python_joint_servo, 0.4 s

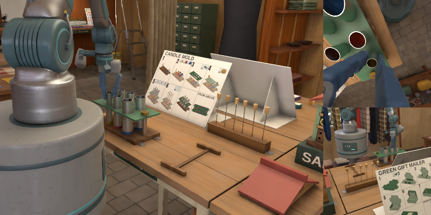R joints -63 37 117 1 23 -8, 252 437 138, 1 4 -100, -94 35 0, 23. Torso joints 283. Base. Camera 60 -791 522, 31 89 -33, 95 -32 3
arm.servo_j([-1.100, 0.651, 2.040, 0.016, 0.403, -0.131])
arm.gripper.move(0.023)
torso.move(0.283)
base.move(0.000, 0.000, 0.000)

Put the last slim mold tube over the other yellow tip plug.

arm.servo_j([-1.101, 0.658, 2.037, 0.007, 0.401, -0.120])
arm.gripper.move(0.000)
